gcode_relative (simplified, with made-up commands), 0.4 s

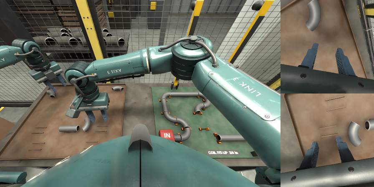R 316 172 71, -17 -2 -99, -7 100 0, 41. L 503 437 72, -1 0 -100, 79 -61 0, 41. Base. Head 0 49. Camera 107 0 470, 66 0 -75, 0 -100 0

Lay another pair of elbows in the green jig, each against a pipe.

M100 (base) -0.1 8.1 0.0
